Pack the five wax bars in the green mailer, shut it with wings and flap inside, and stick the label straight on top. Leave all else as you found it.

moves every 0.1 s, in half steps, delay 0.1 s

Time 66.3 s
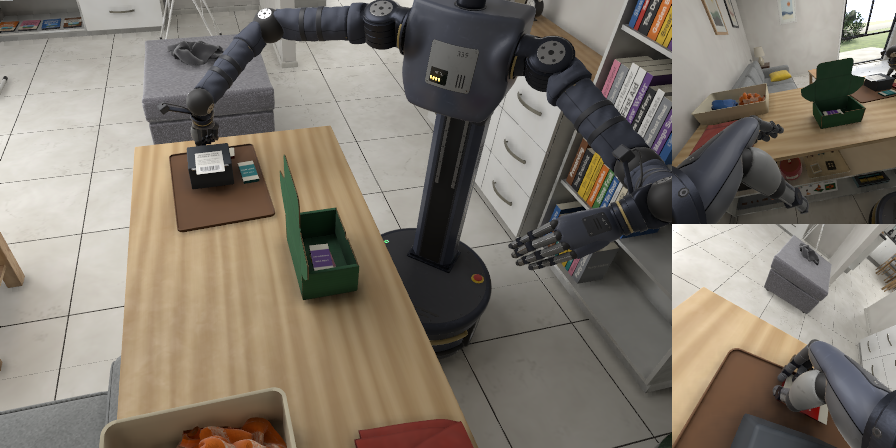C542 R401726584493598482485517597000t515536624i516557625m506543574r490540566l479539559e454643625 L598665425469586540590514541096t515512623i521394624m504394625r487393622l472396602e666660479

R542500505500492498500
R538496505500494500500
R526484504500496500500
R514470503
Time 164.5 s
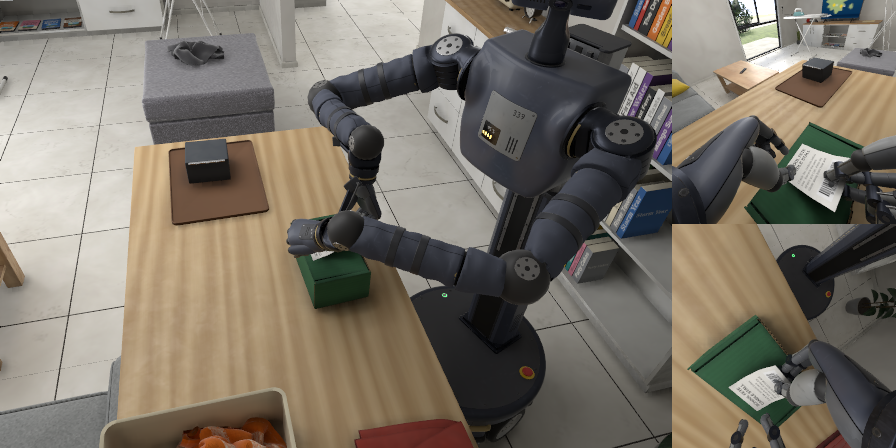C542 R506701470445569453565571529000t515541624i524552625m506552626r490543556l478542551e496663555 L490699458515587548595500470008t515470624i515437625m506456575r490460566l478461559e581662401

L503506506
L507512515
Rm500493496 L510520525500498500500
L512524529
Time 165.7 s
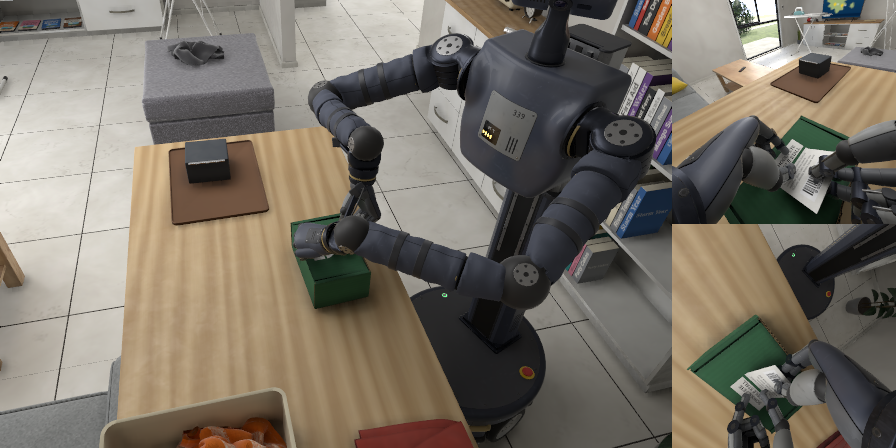C542 R506702470445569453565571529000t515542624i524553625m507552626r490543556l478542551e496663555 L493706464514587548596500471006t515467624i516437625m506456575r490460566l478461559e583666401

R496504500 L514498505t499504501
L516516503e509502493
L512518501t500504501
L506516502t500507501
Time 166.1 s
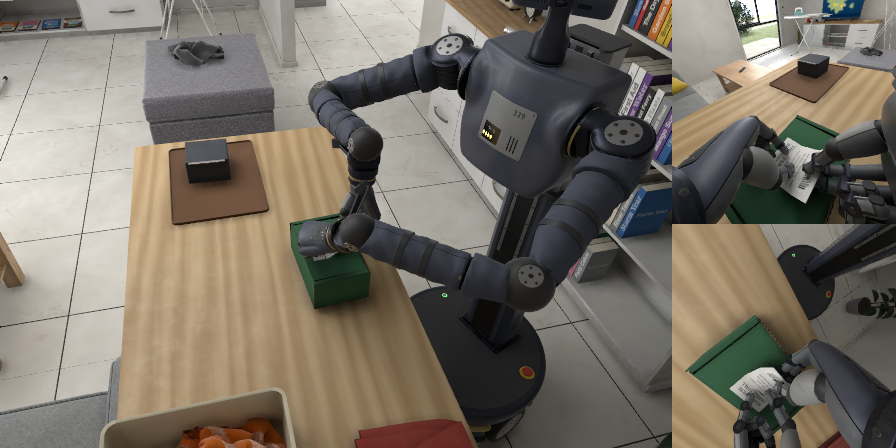C542 R506702470445569453565571529000t515542624i524553625m507552626r490543556l478542551e496664555 L496706464514587548596501471003t515465623i515437625m506456575r490460566l478461559e584666400

R496500498
L504514504t499510502
Lt499511503
Lt499511503
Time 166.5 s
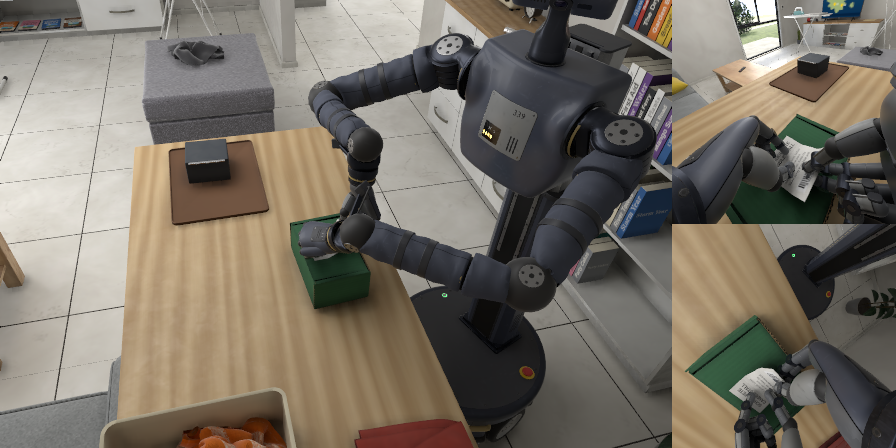C542 R506702470446569453565570529000t515542624i524553625m507552626r490543556l478542551e496664555 L496706464514587548596500471004t516465623i515437625m506456575r490460566l478461559e584666399

Rt500511496i498493497m499493497 Lt499512503
R498494500t500504499i499498499m500497499 Lt499513503
R500492500t500499500i500501500m500501500
R502492500t500498500i500502500m500502500 Lt498514502
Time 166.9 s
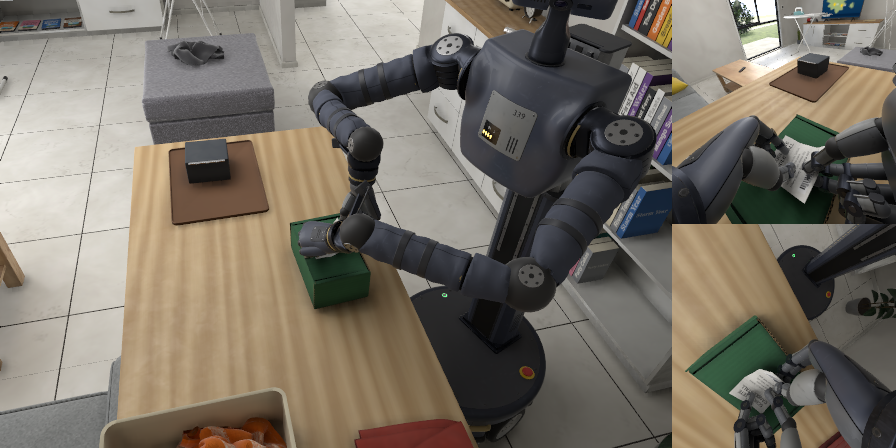C542 R506702470446569453565570529000t515541625i524554625m507554627r490543556l478542551e496663555 L496706464514587548596500471005t516467624i515437625m506456575r490460566l478461559e584666400

R506492500t500497500i500502500m500502499 Lt497513502
R514492503t500496500i500502500m500502499 Lt496513502
R524492506t500488500i500511500m500511498r500498504l500499501
R533490511t500483500i500518499m500518498r500499503l501498505
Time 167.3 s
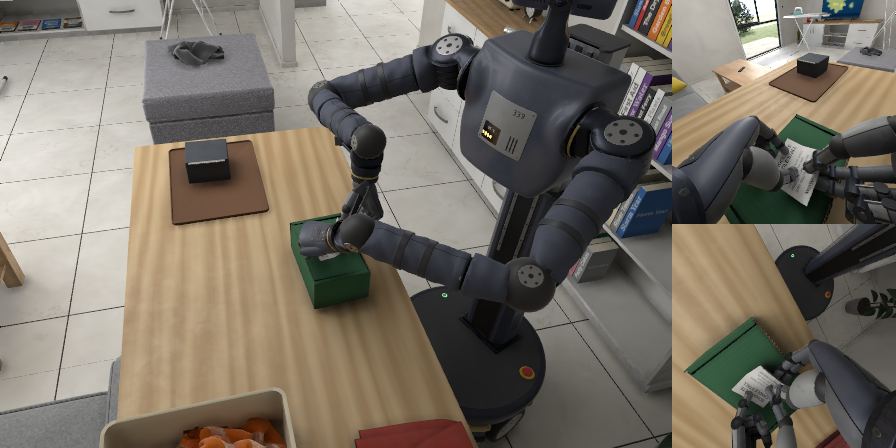C542 R508701470445569453565571529007t515537625i524560626m508559627r490543556l478542551e496663555 L496706465514587548596500471012t517474625i516438625m506456575r490460566l478461559e584666400

R543488514i499518498m498515498r500498506l500499504 Lt496505500
R557482515i499507499m499505499r500500504l500499502 Lt497500500
R565474513i500498500m499499500r500500504l500500502 L502506500t497498499
R560462503i500495501r500500502 L508496503t497496499
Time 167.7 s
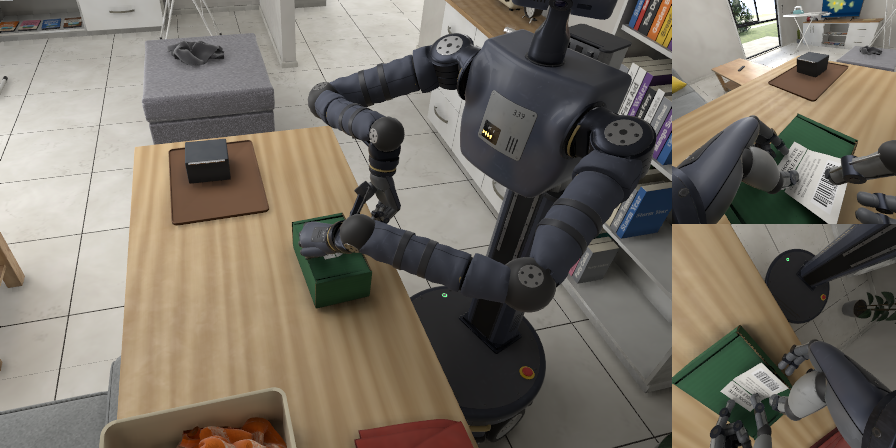C542 R517698473445569453565571529039t515522625i524577625m506575625r490541562l478540555e496664553 L496707465515587548596500471016t515478626i515437625m506456575r490460566l478461559e584666400

R547454494r500500502e490472449 L511486507t497495499
R527470492r500500502l500500502e491472465 L517496507t500496499i500501500
R510490497 L522512506t502492498i500505499m500500499r500500499l500500499
Rr500499501 L514514503t502497500i500499500r500500499l501500500
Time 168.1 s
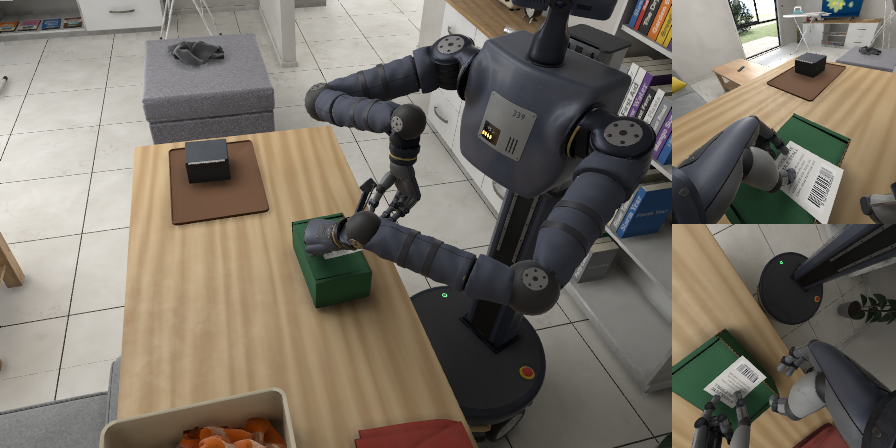C542 R527690472445569453564571529037t515521625i524572626m506573625r490541565l478540558e494660545 L500706466515587548596500471010t513472625i516438625m506456575r490460566l478461559e586666398

Rr500499501l501500501 L504504502r500501500
L505492506r500500501l500500501
L511486511t501501500m500500501
Rl500499501 L517496507
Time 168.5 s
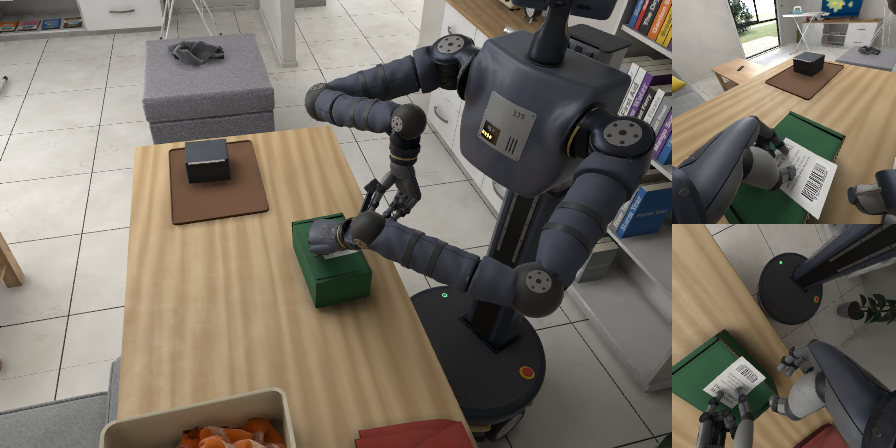C542 R527690473445569453565571529037t515521625i524572626m506573625r490540566l479540559e494660544 L501706467515587548596500471008t515470625i516437625m506456574r490460566l479461559e587666397

L524512504
L516514499
L506504500
L506492504t499500500
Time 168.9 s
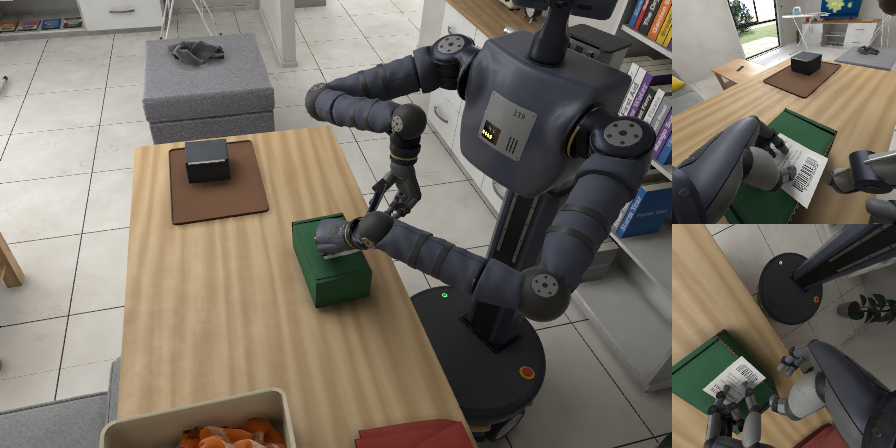C542 R527690472445569453565571529037t515521625i524572626m506573625r490540566l478539560e494660544 L505707468514587548596500471009t516470624i516436625m506456575r490460566l478461560e590667396

L511484509i499501500
L517494507
L522512502
L516514501
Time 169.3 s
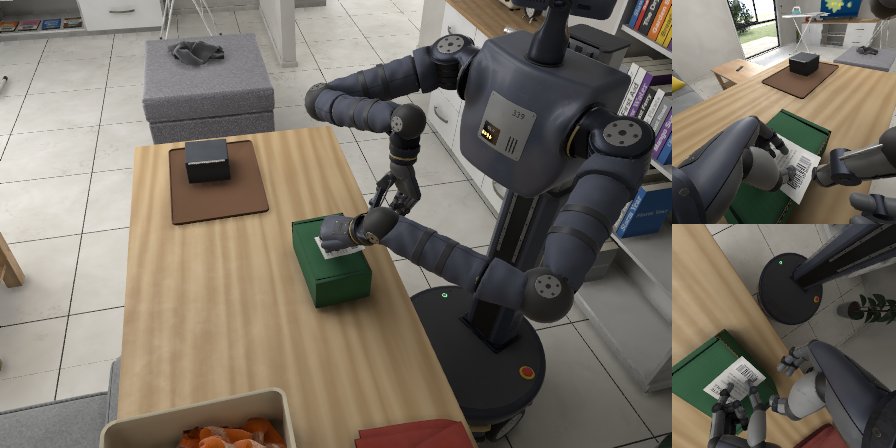C542 R527690473445569453565571529037t515521625i524572626m506573625r490540566l478539560e494660544 L508706469515587548596500471009t515470624i515437625m506456575r490460567l478461560e591667395

R500500500 L506502500
L502480500
L504456498t500501501
L519436484e512466475
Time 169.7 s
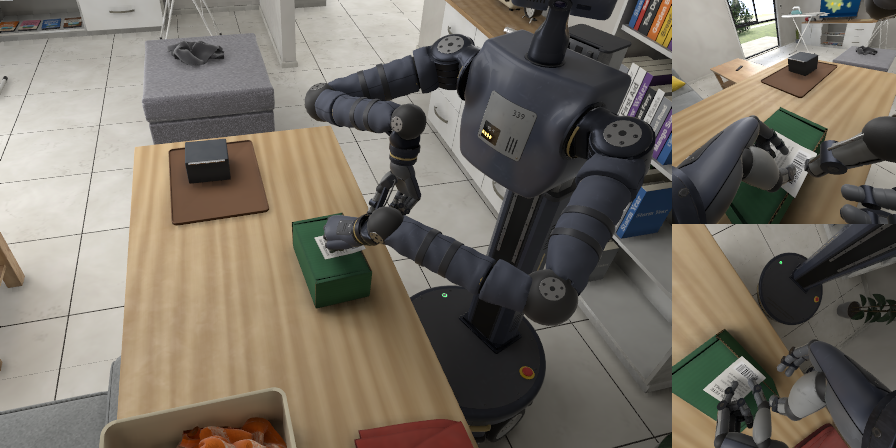C542 R527690473445569453565571529037t515521625i524572626m506573625r490540566l478539560e494660544 L509704469515587548596500471008t515470624i515437625m506456575r490460567l478461560e592667394

L541430467e533460461
L560432455e552464454
L568440449e566470453
L562450453e563474461
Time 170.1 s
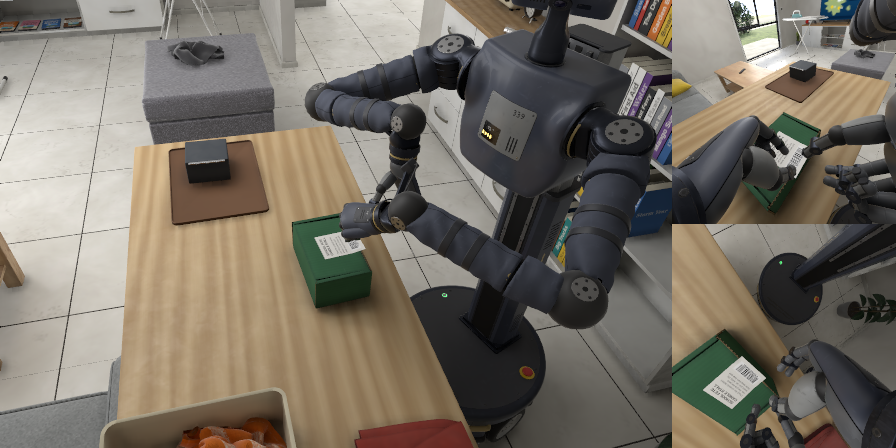C542 R527690473445569453565571529037t515521625i524572626m506573625r490540566l478539560e495660544 L519689461514587548596500471008t515470625i515437625m506456575r490460567l478461560e599659386

L549460462e552480472
L528478478e531488485
hold
L500500500
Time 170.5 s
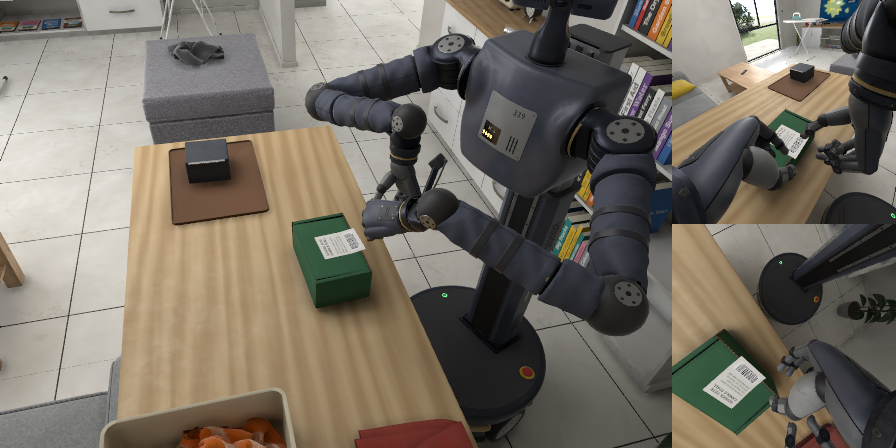C542 R527690473445569453565571529037t515521625i524572626m506573625r490540566l478539560e495659544 L528682455514587548596500471008t515470625i515437625m506456575r490460567l478461560e610655380

hold
R500500502
R503496512
R504490528 L496502502
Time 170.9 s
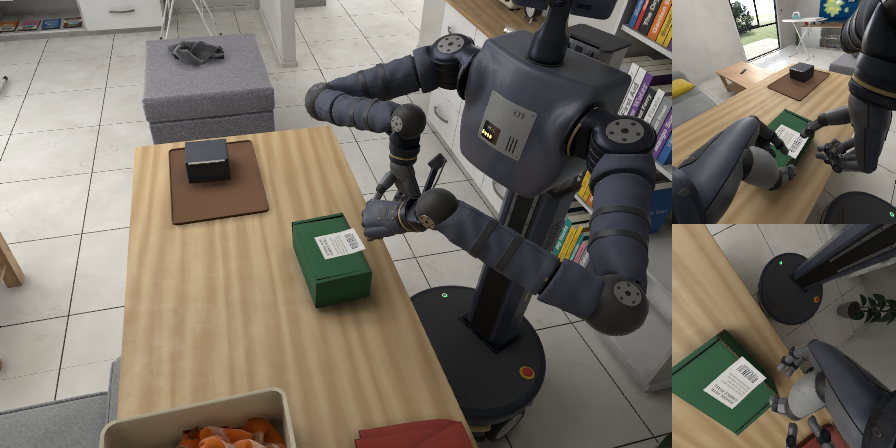C542 R527690473445569453565571529037t515521625i524572626m506573625r490540566l478539560e495659545 L528682455515587548596500471008t515470625i515437625m506456575r490460567l478461560e610655380

R498474548e491468541 L471516512
R491458561e485444563 L442532521500502500500
R485458555 L421542528
R487468541 L415546531
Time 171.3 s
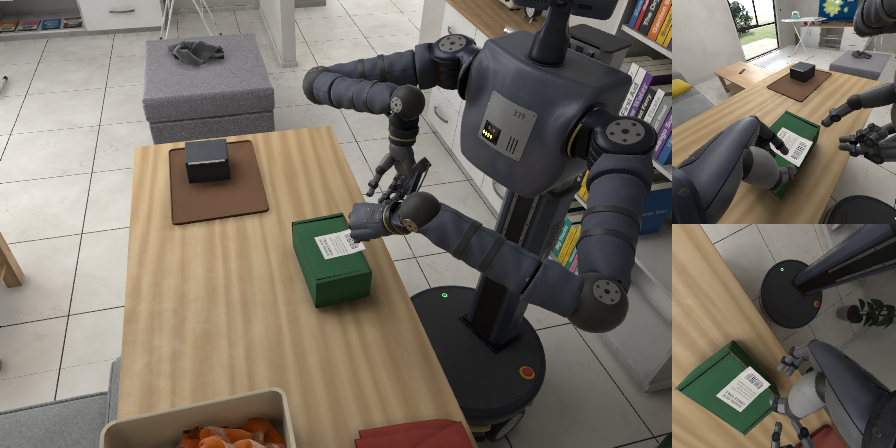C542 R527683484445569453564571528037t515521625i524572626m506573625r490540566l478539560e493653553 L520687457515586548595500470008t515470625i515437625m506456575r490460567l478461560e604657383

R494482522 L421550532
L431548530
L445542530
L460538525
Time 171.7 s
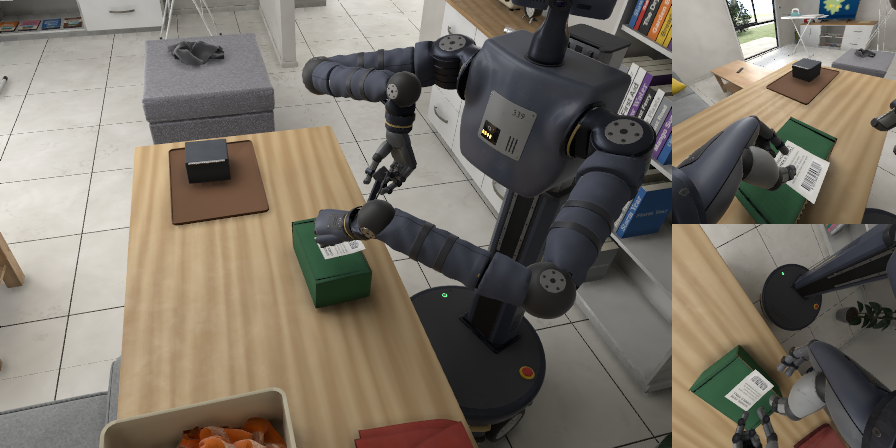C542 R525680488445569453565571529037t515521625i524572626m506573625r490540566l478539560e492649560 L503697464516586548595499470008t515470625i515437625m506456575r490460567l478461560e589662393

L479534516
L494530505
L502528496e504508500
L505526492
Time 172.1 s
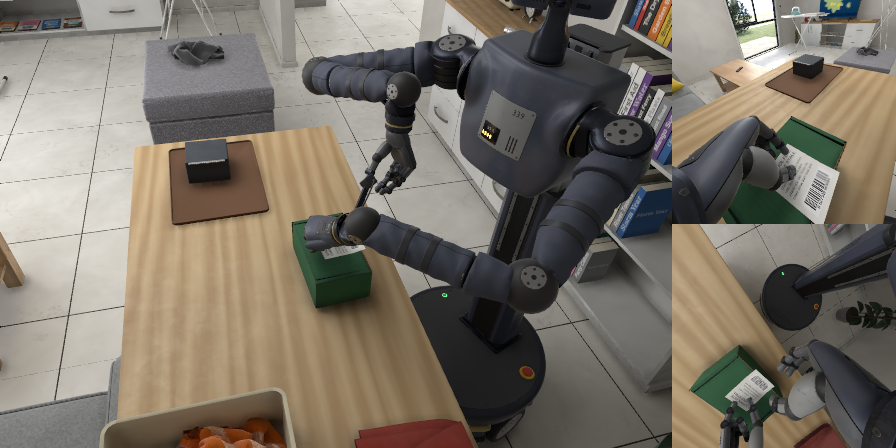C542 R525680488445569453565571529037t515521625i524572626m506573625r490540566l478539560e492649559 L499705467515587548595500470008t515470625i515437625m506456575r490460567l478461560e585666399

L502516494
L506504500
R498500500 L523490510t500500499
L543478518
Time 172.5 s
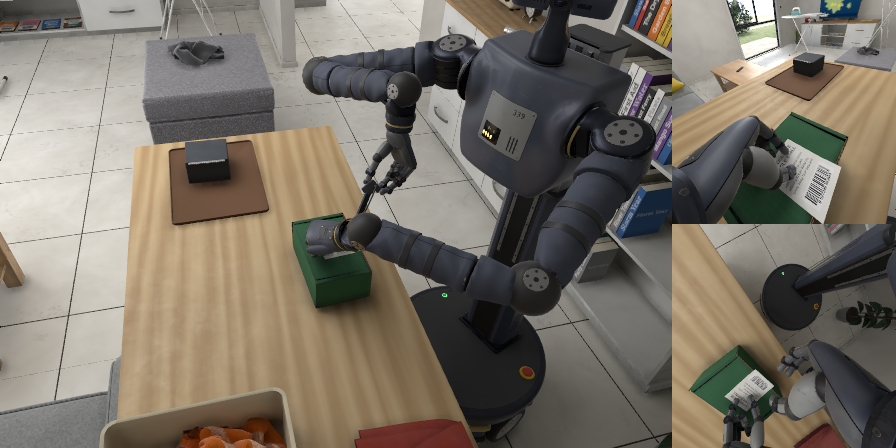C542 R525680488445569453565571529037t515521625i524572626m506573625r490540566l478539560e492649559 L500706467515587548595500470008t515469625i515437625m506456575r490460567l478461560e586666398

L547482518
L545500514
L534516507
L520522500
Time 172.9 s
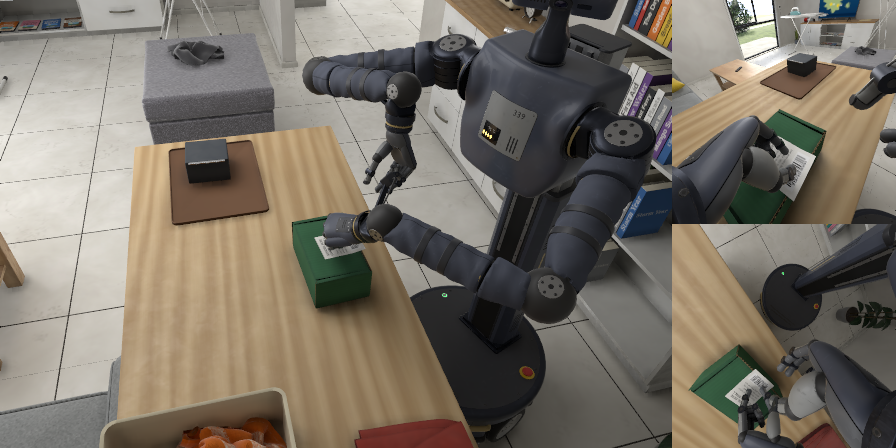C542 R525680488445569453565571529037t515521625i524572626m506573625r490540566l478539560e492649559 L509704470515587547595500470008t515469624i515437625m506456575r490460567l478461560e591666394

L510516499
L504504500
L502488502t499502501
L502470500
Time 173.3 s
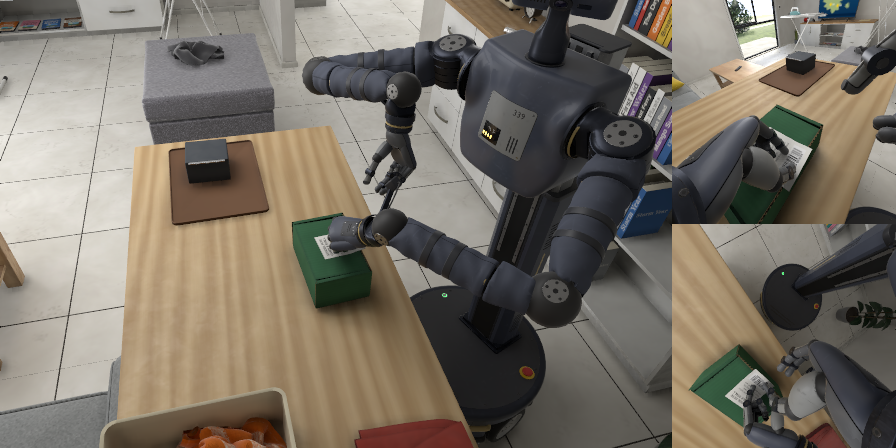C542 R525680488445569453565571529037t515521625i524572626m506573625r490540566l478539560e492649559 L512707470515587548595500470006t516468624i515437625m506456575r490460567l478461560e593668393

L513448487e508470481
L528434472e523462468
L548438454e546466458
L563448441e566472453
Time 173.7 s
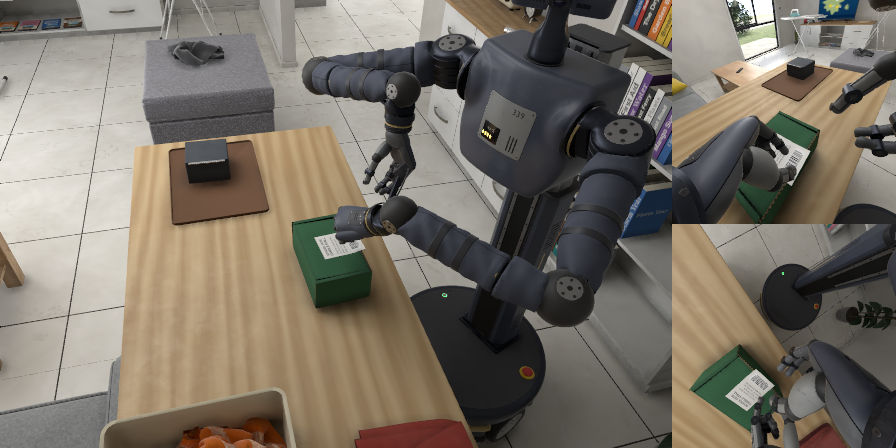C542 R525680488445569453565571529037t515521625i524572626m506573625r490540566l478539560e492649560 L515697467515587548595500470009t515470624i515437625m506456575r490460567l478461560e596662389

L570452435e578472454
L567454437
L554464450
L539474465
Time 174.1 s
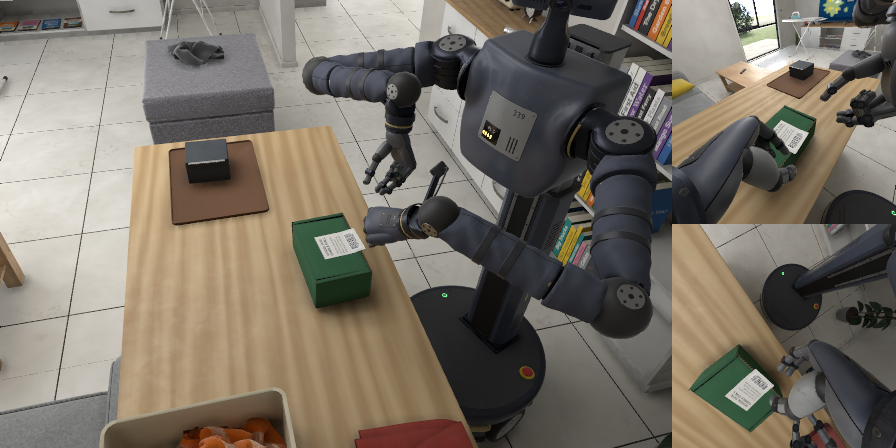C542 R525680487445569453565571529037t515521625i524572626m506573625r490540566l478539560e492649560 L531685452514587548596500471009t515470624i515437625m506456575r490460567l478461560e612656380

L520488482
hold
L500500502
hold
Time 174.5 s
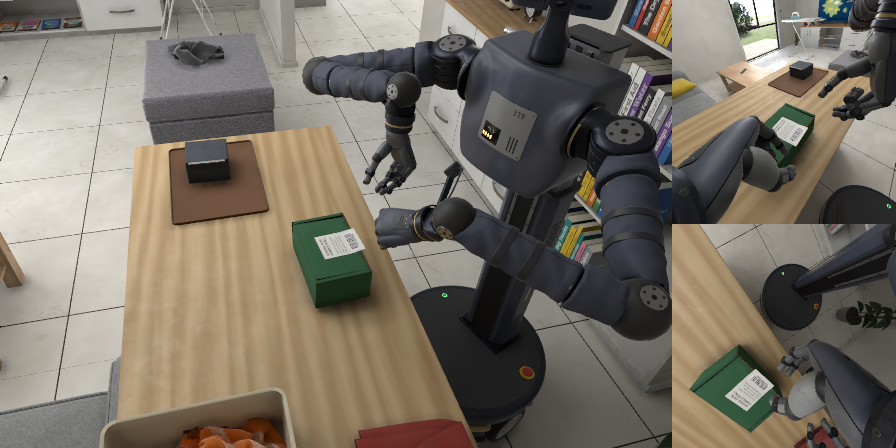C542 R525680488445569453565571529037t515521625i524572626m506573625r490540566l478539560e492649560 L535682449515587548595500470009t515470624i515437625m506456575r490460567l478461560e618654377

hold
hold
hold
hold
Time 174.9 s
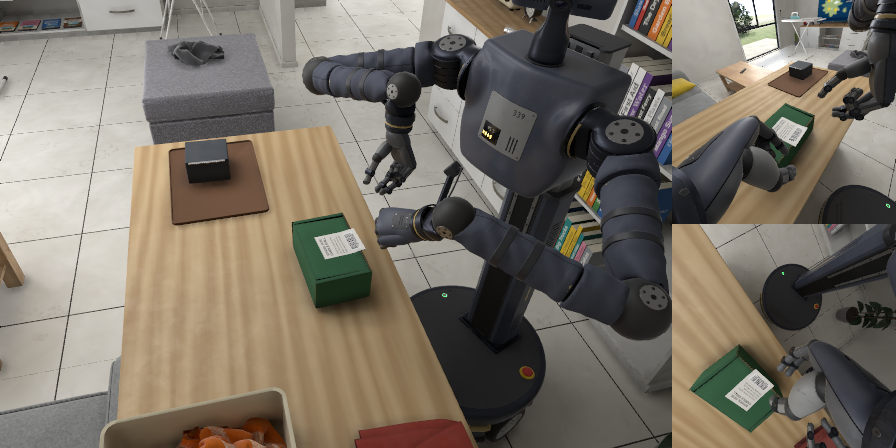C542 R525680488445569453565571529037t515521625i524572626m506573625r490540566l478539560e492649559 L535682449515587548595500470009t515470624i515437625m506456575r490460567l478461560e618654377

L500500500
hold
hold
hold
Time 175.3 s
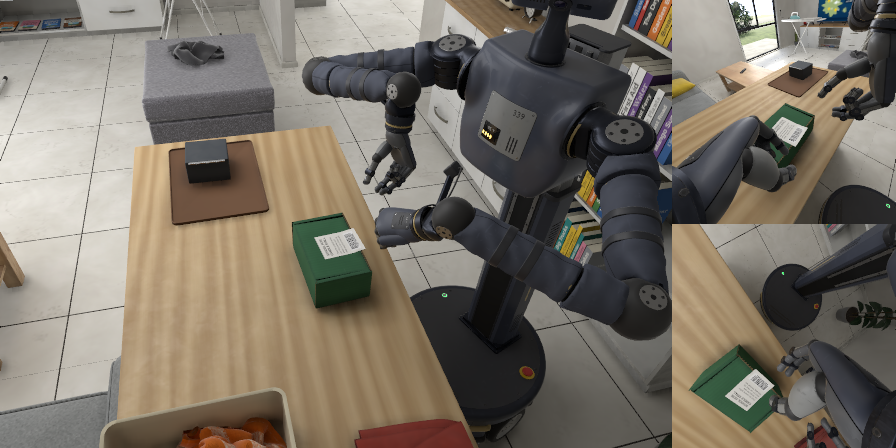C542 R525680488445569453565571529037t515521625i524572626m506573625r490540566l478539560e492649559 L535682449515587548595500470009t515470624i515437625m506456575r490460567l478461560e618654377

done
